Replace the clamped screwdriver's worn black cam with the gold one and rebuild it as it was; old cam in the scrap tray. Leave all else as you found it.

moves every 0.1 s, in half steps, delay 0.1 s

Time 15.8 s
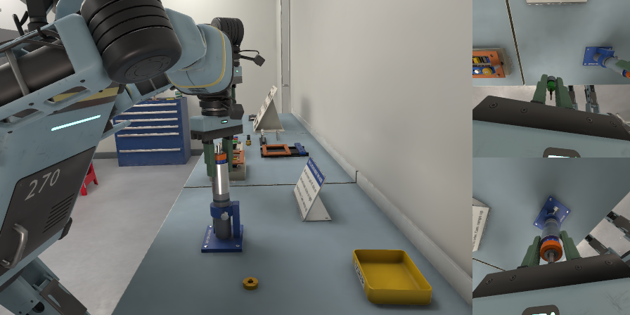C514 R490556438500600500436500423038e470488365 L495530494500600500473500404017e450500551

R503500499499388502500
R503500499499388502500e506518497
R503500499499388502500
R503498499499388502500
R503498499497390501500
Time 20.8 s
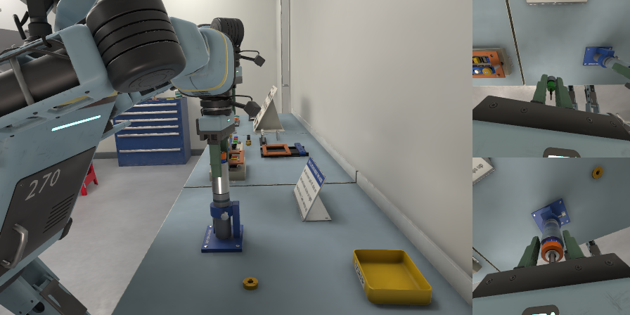C514 R490556438500600500473500404046e471491364 L495530494500600500474500404017e450500551

hold
R497500501500498500460
R497500501500498500460
R500500500500500500460
R502500501500500500490
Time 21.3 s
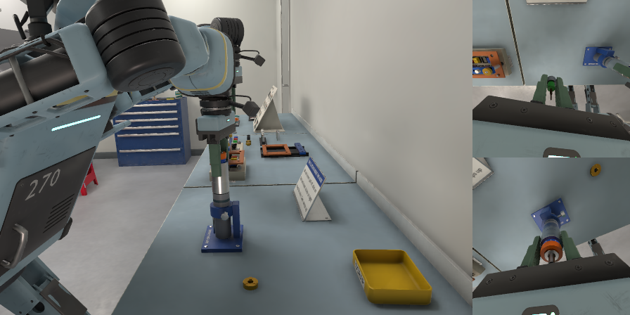C514 R490556438500600500472500404038e471491364 L495530494500600500473500404017e450500551

R502500501500476500490
R502498501499432502490
R502498501499402502500
R500498500499394502500
R500498500499392502500
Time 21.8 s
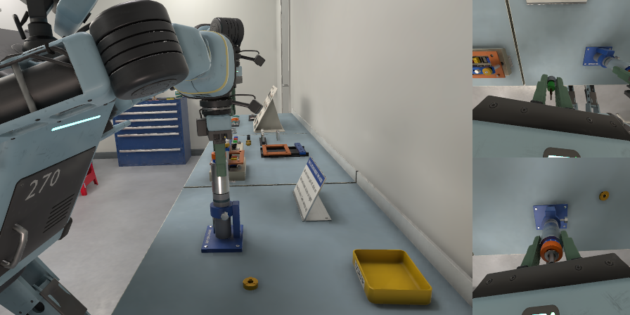C514 R490556438501600500524500403038e472493364 L495530494500600500473500404017e450500551

R501498498499392502500
R501498498499392502500
R501498498499392502500e504512502
R501498498499392502500
R504498497499392502500
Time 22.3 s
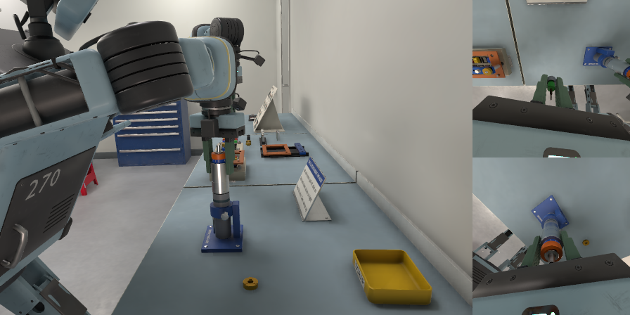C514 R490556438500600501595500470038e474499363 L495530494500600500474500404017e450500551

R504498497499392502500
R504498497499392502500
R504498497497392501500
R504498497497392501500e501506503
R505498498499394502500
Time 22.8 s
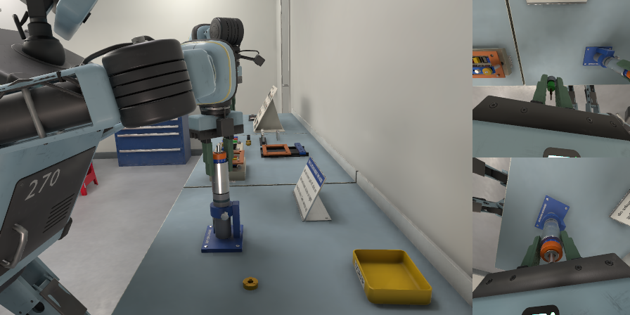C514 R489556438500600500576499566038e475503363 L495530494500600500473500404017e450500551

R505498498499392502500
R505498498497392501500
R507498499497392501500 L502500501
R507498499497394501500
R507498499497394501500e500502504
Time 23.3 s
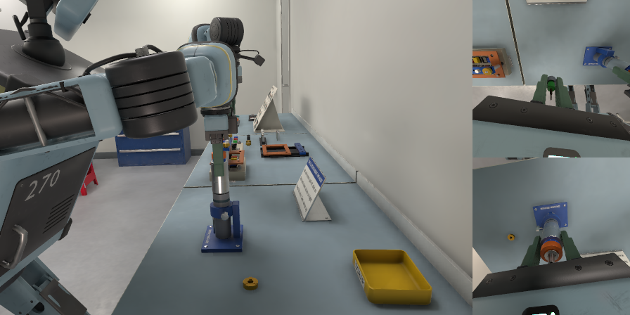C514 R489556438500600501484499599038e475506362 L495530494500600500473500404017e450500551

R506498501497394501500
R506498501497392501500
R506498501498416499500
R505498503498460499500
hold
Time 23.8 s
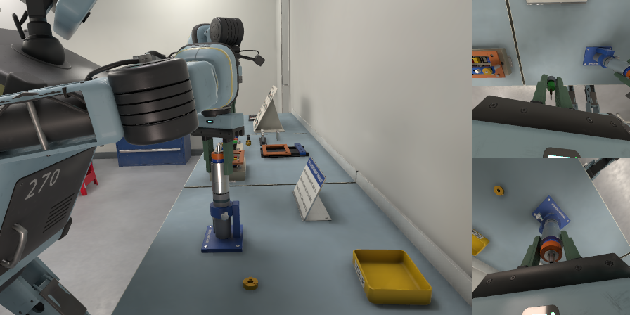C514 R489556437500600500414500551038e475508363 L495530494500600500473500404017e450500551

hold
R505498503500502500510
R505498503500502500508
hold
hold
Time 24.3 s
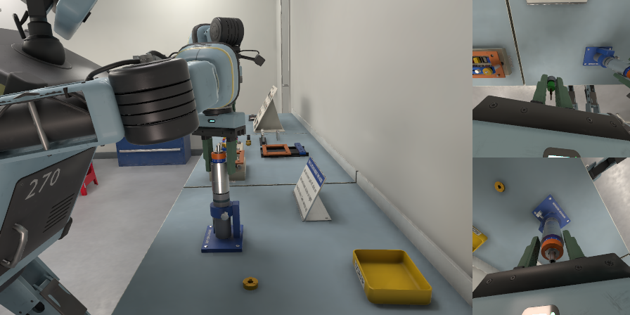C514 R490556438500600500413500550046e475508363 L495530494500600500474500404017e450500551

R498500499498508499500
R500500500498546499500
R500500500501586498500
R500502500501604498500
R500500500500606500500e498488499
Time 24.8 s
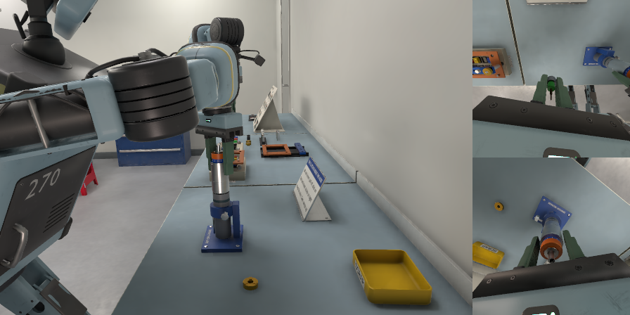C514 R490556438500600500443500582046e475507363 L495530494500600500474500404017e450500551

R500500500500608500500
R500500500501608498500
R500500500501608498500
R500500500500608500500
R500500500500608500500
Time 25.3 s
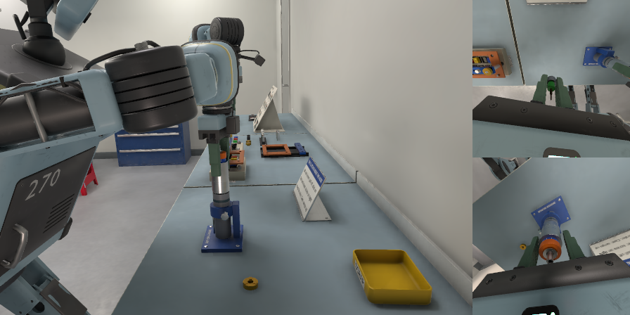C514 R490556438500600500539500592046e475505363 L495530494500600500474500404017e450500551

R500500500501606498500
R500500500501608498500e496482498
R500500500500608500500
R500498500500608500500
R500500500499608497500
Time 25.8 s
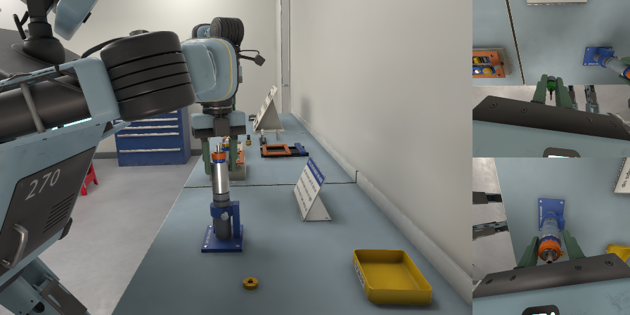C514 R490556438500600500599500515046e474501363 L495530494500600500473500404017e450500551

R500500500499608497500
R500500500501606498500
R500500500500606500500
R498500499500608500500e495480502
R500500500501608498500
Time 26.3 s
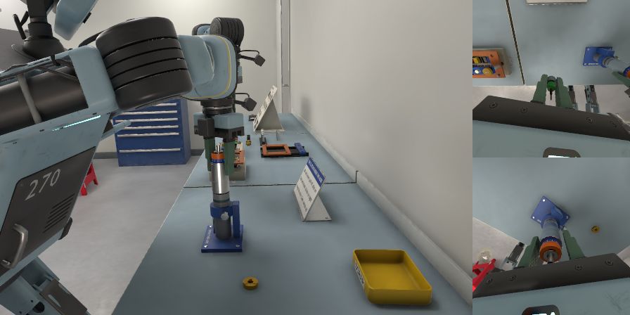C514 R490556438500600500565500424046e473498363 L495530494500600500473500404017e450500551

R500500500501606498500
R500500500500608500500
R500500500500608500500
R500500500499608497500
R500500500499600497500e490474506
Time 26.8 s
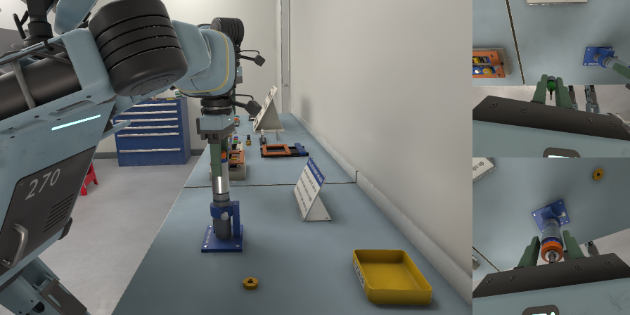C514 R490556438500600500469500405046e472492364 L495530494500600500473500404017e450500551

R500500500500562500500
hold
R500500500500504500500
R500500500500500500460
R500500500500498500460
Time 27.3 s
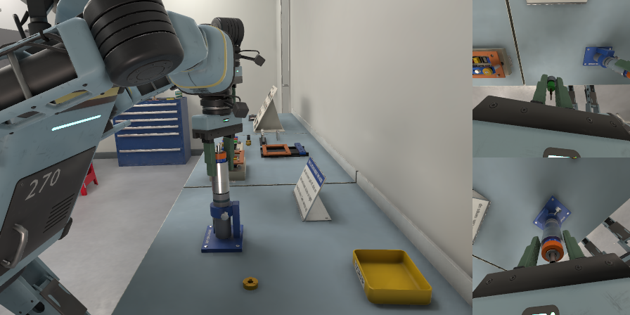C514 R490556438500600500436500423046e470489365 L495530494500600500474500404017e450500551

R500500500500500500460
hold
R502500501500492500500
R502500501500454500500
R502500501500414500500
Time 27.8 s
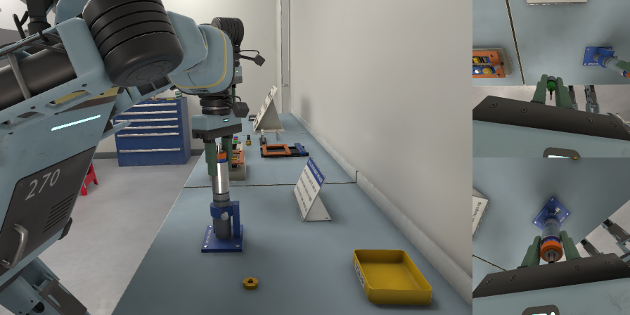C514 R490556437500600500441500419038e471489364 L495530494500600500473500404017e450500551

R502500501501396503500
R502500501499392502500
R502500501499392502500
R500500500499392502500e504514500
R500500500499392502500
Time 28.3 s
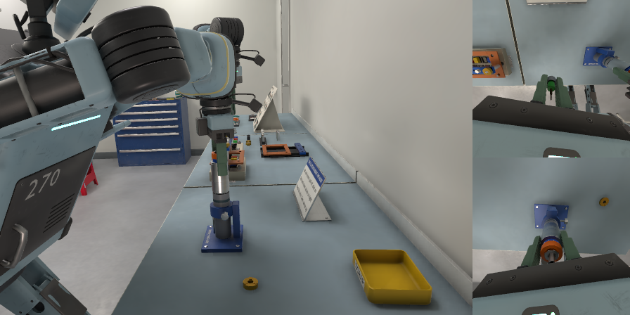C514 R490556438500600500534500406038e473495363 L495530494500600500474500404017e450500551

R501500498499392502500
R501500498499392502500
R501500498499392502500
R501500498497392501500
R504500497497392501500
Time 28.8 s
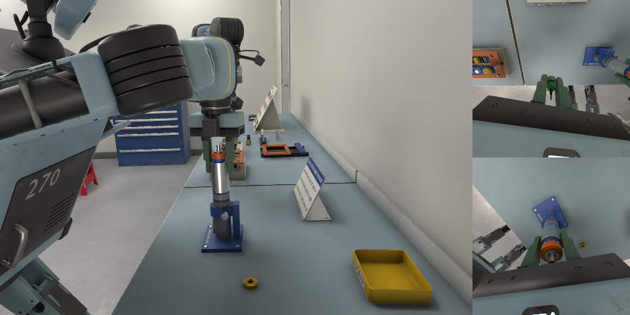C514 R490556438501600501598500480038e474499363 L495530494500600500474500404017e450500551

R504498497497392501500
R504498497497392501500e501506503
R504498497497394501500 Le497496501
R505498498497394501500
R505498498497392501500
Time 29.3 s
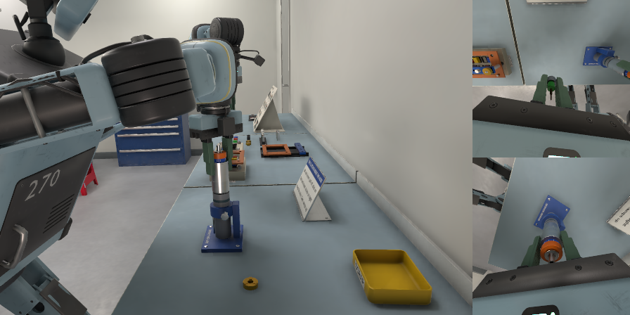C514 R489555438500600501569499573038e475503362 L495530494500600500473500404017e450500551

R505498498497392501500
R505498498497392501500
R507498499497394501500
R507498499497392501500
R506498501497392501500
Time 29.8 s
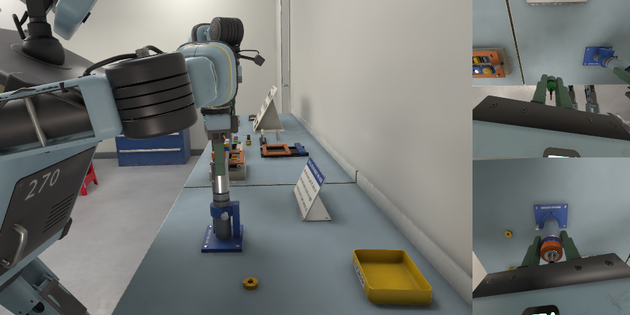C514 R489555438500600501474499597038e475506362 L495530494500600500473500404017e450499551

R506498501497394501500
R506498501498400499510e500500504
R506498501498438499508
R504500502498478499500
hold
